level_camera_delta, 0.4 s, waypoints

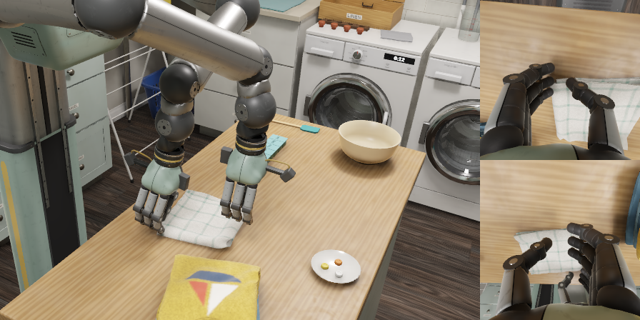R 43 628 887, -4 100 2, -35 1 -94, 24, tips 0 -21 145, 23 19 146, 0 20 147, -23 19 147. L -138 680 911, -16 99 -2, 44 9 89, 18, tips 0 19 145, 23 -17 147, 0 -17 147, -23 -17 147. Base. Camera 708, 3 50 87, 100 -6 0

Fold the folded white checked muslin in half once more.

R500500500500500500501t500500500i500500500m500499500r500500500 L500510500499500501499t500500500i500501500m500500500r500500500 B500500500
